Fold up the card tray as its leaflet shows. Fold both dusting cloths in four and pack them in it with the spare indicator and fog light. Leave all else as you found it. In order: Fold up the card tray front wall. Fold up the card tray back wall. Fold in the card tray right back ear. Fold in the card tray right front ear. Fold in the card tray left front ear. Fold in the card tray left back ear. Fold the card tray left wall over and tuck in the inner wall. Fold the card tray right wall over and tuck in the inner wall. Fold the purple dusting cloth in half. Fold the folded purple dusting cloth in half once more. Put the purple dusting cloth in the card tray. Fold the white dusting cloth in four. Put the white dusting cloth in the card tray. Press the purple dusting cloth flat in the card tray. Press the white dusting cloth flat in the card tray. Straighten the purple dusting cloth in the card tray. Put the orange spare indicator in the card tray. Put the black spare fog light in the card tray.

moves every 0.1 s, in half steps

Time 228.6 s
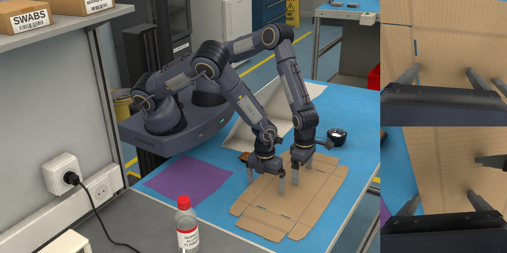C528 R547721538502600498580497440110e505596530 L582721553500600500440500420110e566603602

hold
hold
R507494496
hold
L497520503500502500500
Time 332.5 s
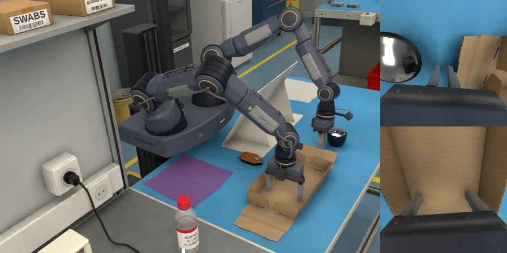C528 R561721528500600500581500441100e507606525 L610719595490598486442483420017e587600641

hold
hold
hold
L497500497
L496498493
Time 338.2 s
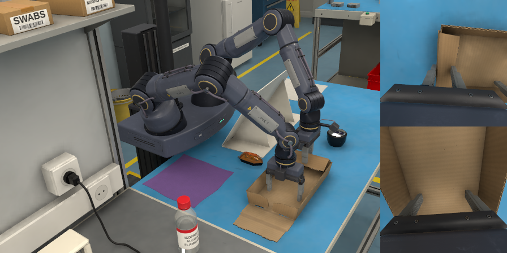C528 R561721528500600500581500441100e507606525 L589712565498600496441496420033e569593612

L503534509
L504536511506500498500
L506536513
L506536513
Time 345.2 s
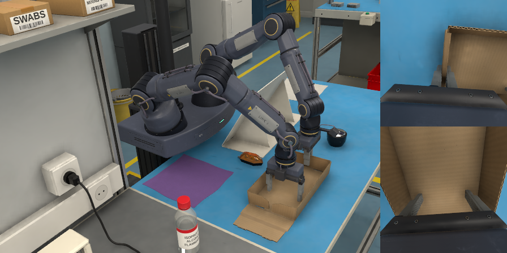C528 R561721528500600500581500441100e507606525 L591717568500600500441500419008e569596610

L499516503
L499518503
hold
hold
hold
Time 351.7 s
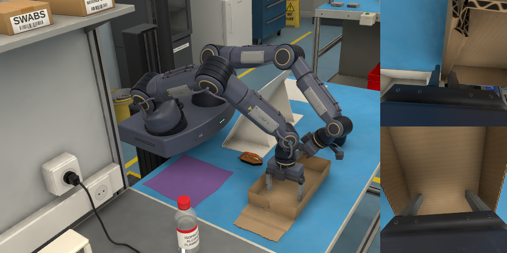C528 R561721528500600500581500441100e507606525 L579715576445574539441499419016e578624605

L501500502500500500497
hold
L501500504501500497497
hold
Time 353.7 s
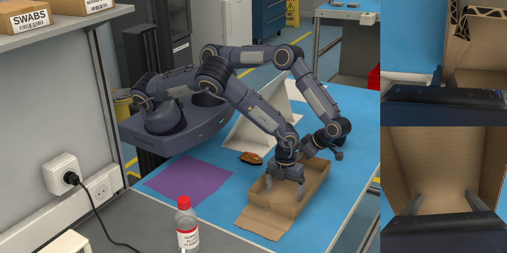C528 R561721528500600500581500441100e507606525 L580717576447576539441500420009e577624605

L496516506
L496518506
hold
L496520506
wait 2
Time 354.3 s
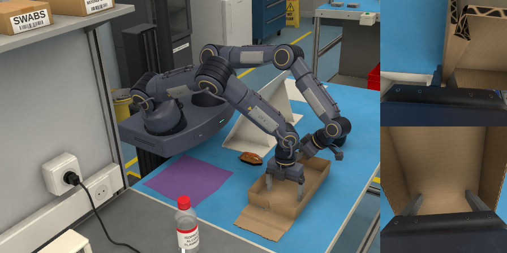C528 R561721528500600500581500441100e507606525 L580717576448576539441500420009e578624605

hold
hold
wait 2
L494524506
L494528506
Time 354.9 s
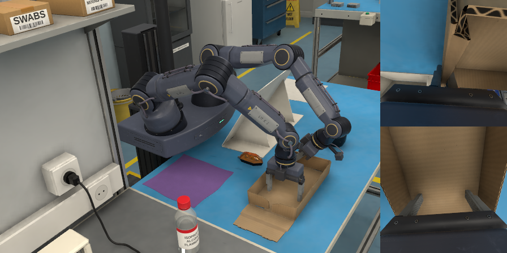C528 R561721528500600500581500441100e507606525 L580717576448576539440500420009e577624605

L494530506
hold
L492528507504498507500
L492528507
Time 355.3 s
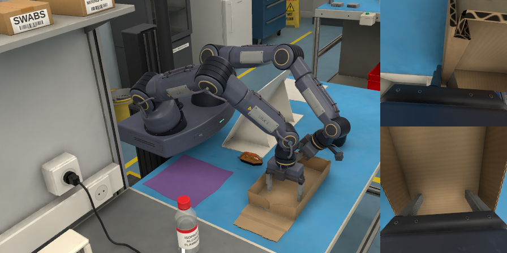C528 R561721528500600500581500441100e507606525 L580718576449577538440500420009e577624605

hold
L491530510
hold
hold
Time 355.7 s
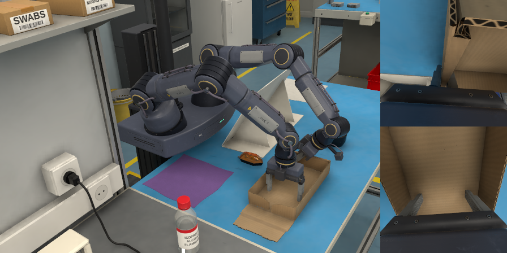C528 R561721528500600500581500441100e507606525 L580718576449578537440500420009e578624605

hold
L491530510
hold
hold
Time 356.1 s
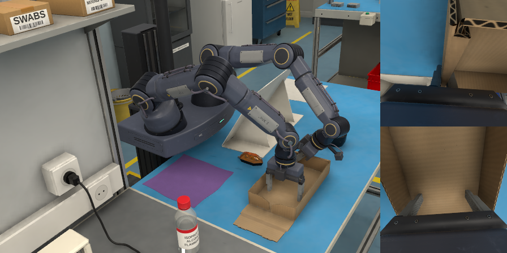C528 R561721528500600500581500441100e507606525 L580719576450578537441500420009e578623605

hold
L491522510508498512515
L490514508
L492506507
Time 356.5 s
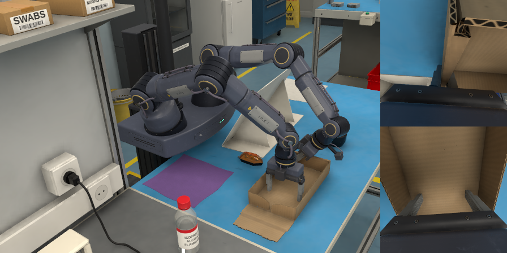C528 R561721528500600500581500441100e507606525 L580719576450578537441500420009e578623605

L492498507
L494490506
R494524502 L495486504
R494518502 L498484501503500503500
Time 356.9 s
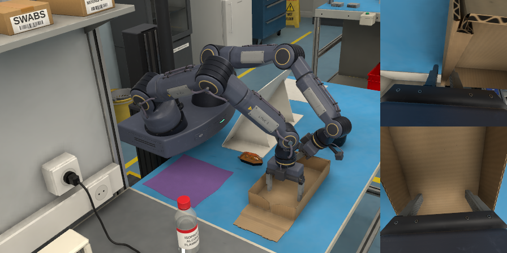C528 R561721528500600500581500441100e507606525 L579717576447575539441500419024e578624605

R494510502 L499482498497500497503
R494492502500502500500 L503474497492500490500
R496470501500504500500 L508462493489500485505
R497446497500510500500 L511452490484500478500
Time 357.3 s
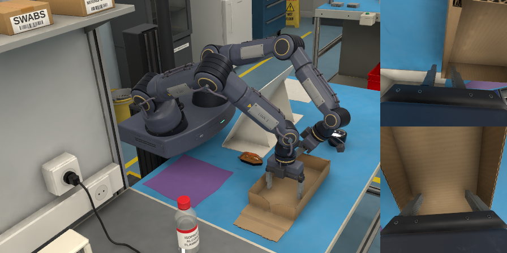C528 R561717528500600500579500439100e506604525 L581710575453581534441500419032e577615607

R496438493500516500495 L513450487481500475509
R490446489500524500500 L513460481480500473500
R486458484500530500491 L512470473480500471511
R485464480500532500500 L511476469480500471500
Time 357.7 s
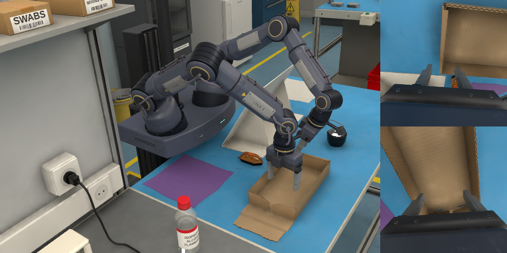C528 R559706525500600500567500425091e501595526 L584702570471593521441500419052e572599611

R485468480500534500500 L505480465480500471516
R483478476500534500500 L491492456481500475500
R481488475500534500495 L481504450484500478517
R478496474500532500500 L475510445485500482500
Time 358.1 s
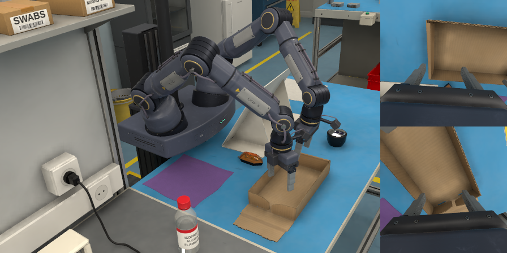C528 R556702520500600500549500413086e497591526 L583700562487599510441500419082e566592611

R478498474500532500500 L473512446485500482514
R478498474500534500500 L474518450488500483500
R478500474500534500496 L477528457489498487503
R478500472500534500500 L485544474493498492500
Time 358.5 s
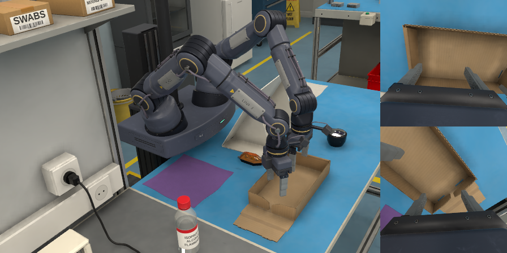C528 R551702514500600501523500403082e495590525 L577706550499600500441500419099e560592604

R478500474500534500497 L492554488
R478498474498532501500 L497554497
R479498475500532500500 L498546501
R478498474500534500500 L499534503
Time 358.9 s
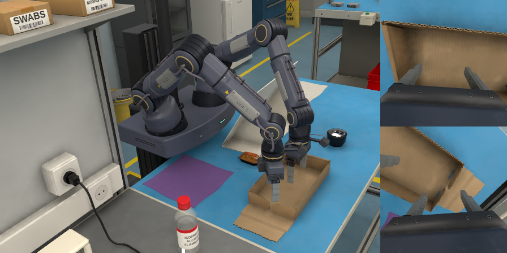C528 R547702508500600500499500400079e492589525 L576716549499600500441500419099e560599599

R478498474500534500495 L499520503
R478498472500534500500
R480500473500532500500
R478504474500534500500
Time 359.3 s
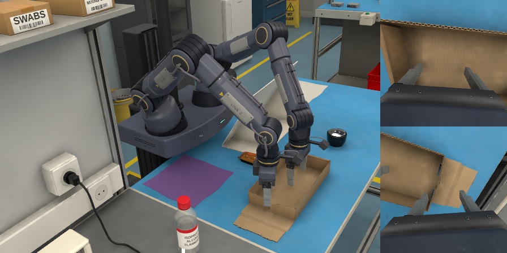C528 R542702501500600500474501403074e490588524 L576718549499600500441500419099e560600598

R478510472500532500500
R474522469502532499500
R472536467506532498497
R472544467508530497500
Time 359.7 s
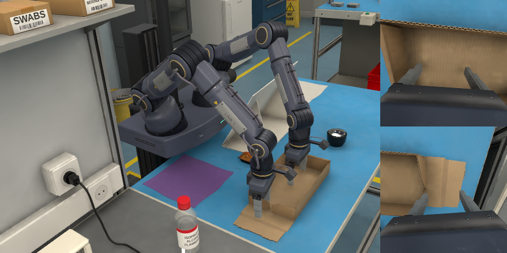C528 R538706495501600502454503411074e489591520 L576718549499600500441500419099e560600598

R476546468505526496500
R482548479503520497500
R490544489501512497500
R495532498
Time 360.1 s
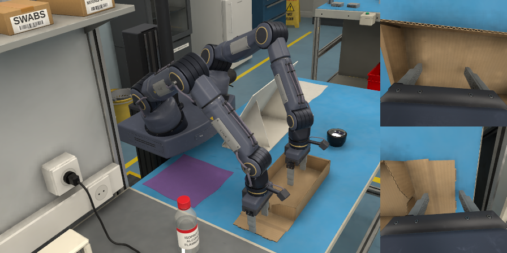C528 R534717490504600505442507419071e489598515 L576718549499600500441500419099e560600598

R499520503
hold
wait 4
R501498502
hold
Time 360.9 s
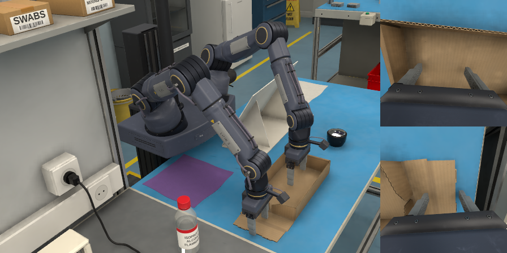C528 R534719490504600505442507419071e489600514 L576718549499600500441500419099e560600598

hold
hold
L499502503
L499508503
L499512503
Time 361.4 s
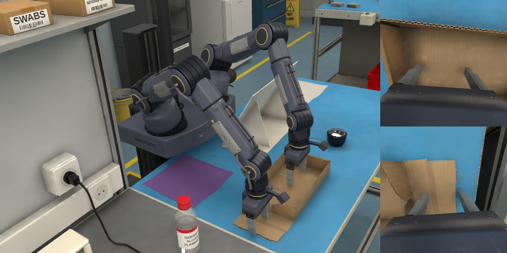C528 R534719490504600505442507419071e489600514 L576719549499600500441500419099e560601598

L499514503
L497514503
L498512505
L498516505
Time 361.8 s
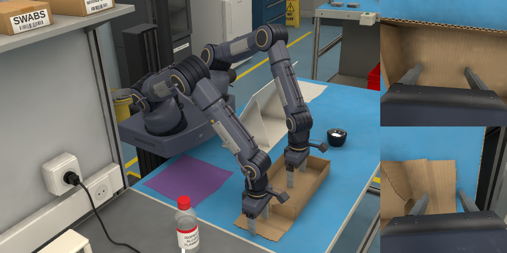C528 R534719490504600505442507419071e489600514 L576721549500600500442500419099e560602597

L496520506
L496524506
hold
L496526506
hold
R501498502
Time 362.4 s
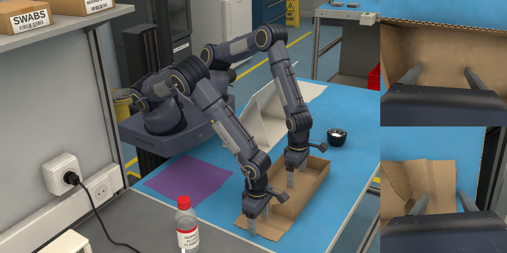C528 R534719490504600505442507419071e490600514 L576721549500600500442500419099e560602597

L496524506
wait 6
R501502502
R501504504501502502500
R501506504
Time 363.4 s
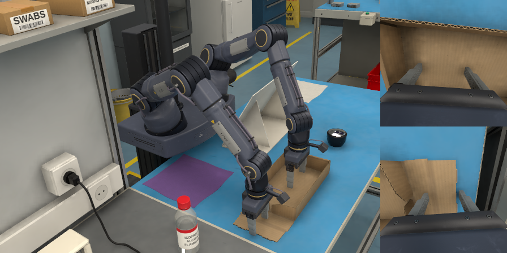C528 R534720490504600505442507419071e490601514 L576721549500600500442500419099e560602597

R503504503
hold
R501500502
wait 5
R501500502
hold
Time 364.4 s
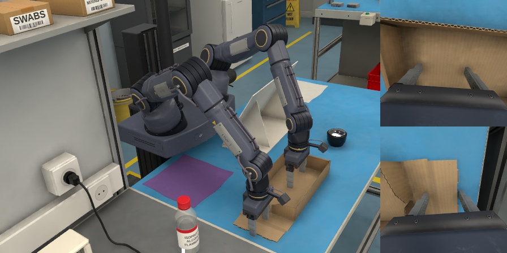C528 R534721491503600505441506420071e491602514 L576721549500600500442500419099e560602597

hold
hold
R501500502
R499502503
R501498502
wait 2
R498500501
hold
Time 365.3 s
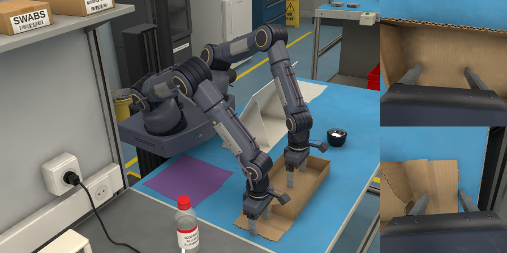C528 R535721491503600505441506420071e491602514 L576721549500600500442500419099e560602597

hold
hold
R504500505
R505500509
R508500512
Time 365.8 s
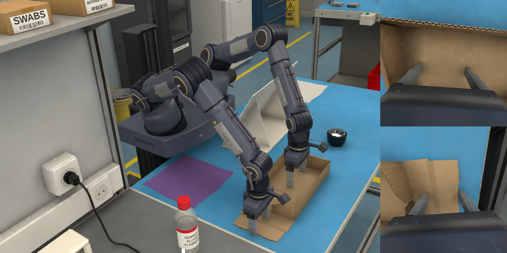C528 R535721491503600505441506420071e491602515 L576721549500600500442500419099e560602597

R508502512
R509502514
hold
hold
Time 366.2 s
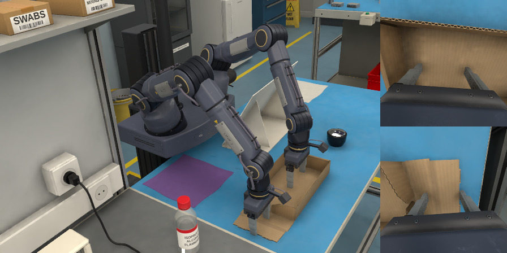C528 R535721492502600504441505420073e492601515 L576721549500600500442500419099e560602597

hold
hold
R509500514
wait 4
R510500516
R510498516
R510496516
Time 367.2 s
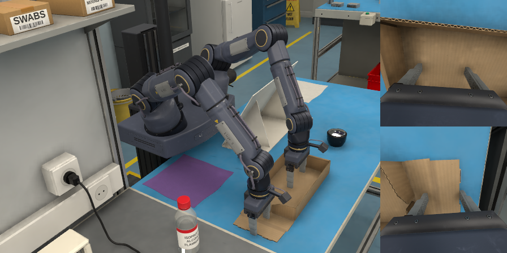C528 R535721492502600504441504420073e493601516 L576721549500600500441500419099e560602597

R510492516
R510490516
R510490518
R510490518
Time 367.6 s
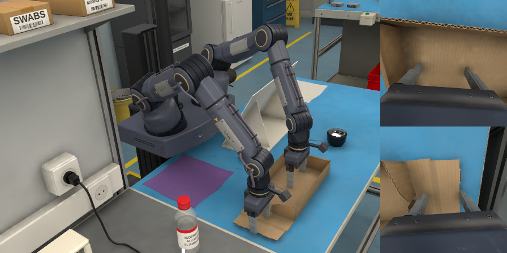C528 R535719492502600504441504420074e492600516 L576721549500600500441500419099e560602597

R510490518
R510488518
R512488517
R512490517
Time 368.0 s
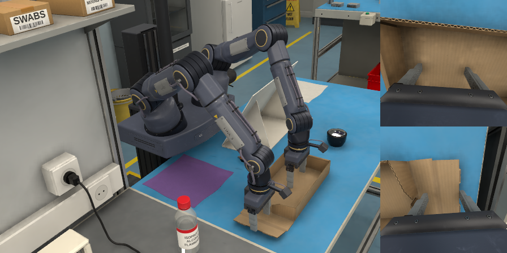C528 R536717492502600504441504420073e492598517 L576721549500600500441500419099e560602597

R512490517
R510490518
R510490518
R510492518
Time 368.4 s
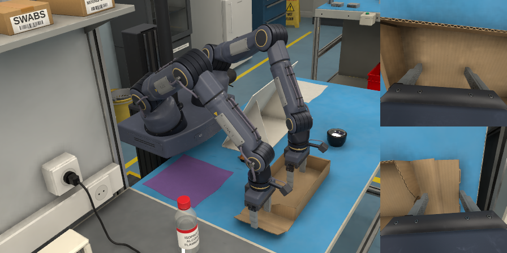C528 R536715493502600504441504420073e492597518 L576721549500600500441500419099e560602597

R510494516
hold
hold
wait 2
R510500516
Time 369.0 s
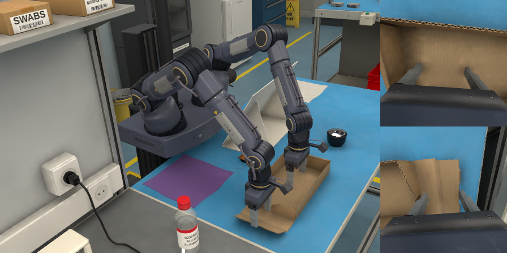C528 R536714493502600504441504420073e491596518 L576721549500600500441500419099e560602597

R510496518
R513494519
R513494519
R513494521
